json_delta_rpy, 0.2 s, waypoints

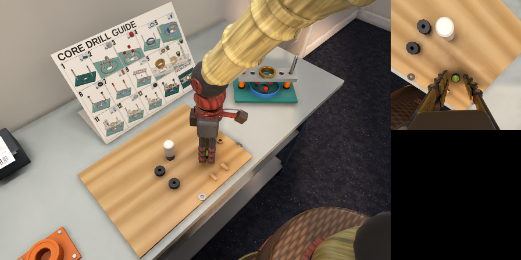R 473 -33 41, 0 -1 -100, 64 -77 0, 40. Camera 170 294 700, 46 -42 -78, -69 -72 -1

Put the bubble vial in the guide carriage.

{"arm": {"position": {"x": -0.2, "y": 0.5, "z": 0.3}, "rotation": {"roll": 0.7, "pitch": -0.3, "yaw": -0.4}, "grip": 0.09}}
